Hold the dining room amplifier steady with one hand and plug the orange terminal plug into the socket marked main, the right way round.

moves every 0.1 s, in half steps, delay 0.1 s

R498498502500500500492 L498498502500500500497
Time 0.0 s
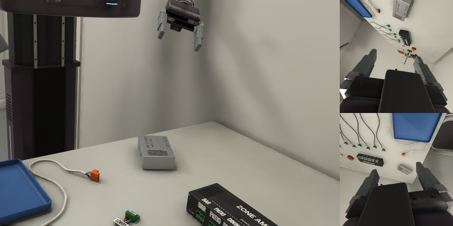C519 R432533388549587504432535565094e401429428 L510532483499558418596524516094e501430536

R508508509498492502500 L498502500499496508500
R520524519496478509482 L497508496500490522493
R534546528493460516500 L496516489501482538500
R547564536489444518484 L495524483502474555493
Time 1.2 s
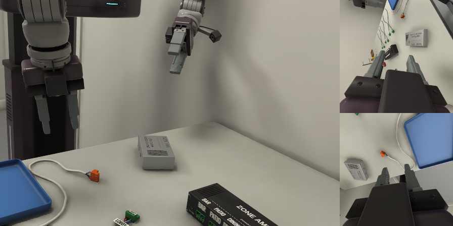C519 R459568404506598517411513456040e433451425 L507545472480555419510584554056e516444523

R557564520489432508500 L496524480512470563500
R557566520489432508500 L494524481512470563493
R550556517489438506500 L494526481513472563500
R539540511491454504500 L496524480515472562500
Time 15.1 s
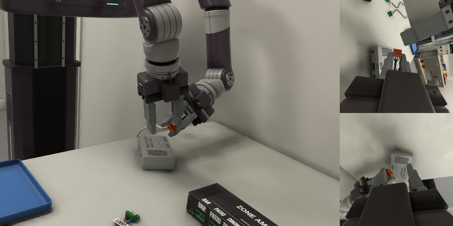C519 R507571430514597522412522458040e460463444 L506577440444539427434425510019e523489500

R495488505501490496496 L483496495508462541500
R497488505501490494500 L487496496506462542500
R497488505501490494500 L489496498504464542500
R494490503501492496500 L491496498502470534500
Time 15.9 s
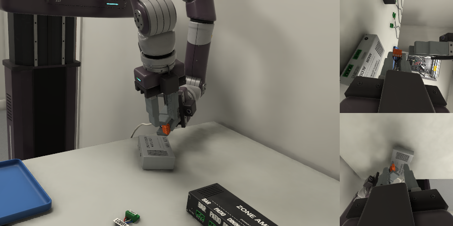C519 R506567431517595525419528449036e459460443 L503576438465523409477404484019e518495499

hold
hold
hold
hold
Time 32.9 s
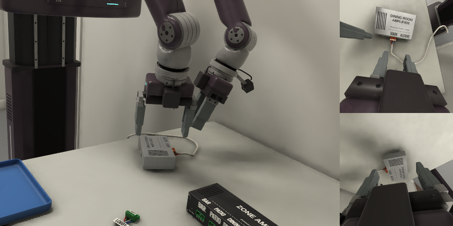C519 R505575430497598517402500483094e464470446 L522577451464593494485500599040e515471492

done
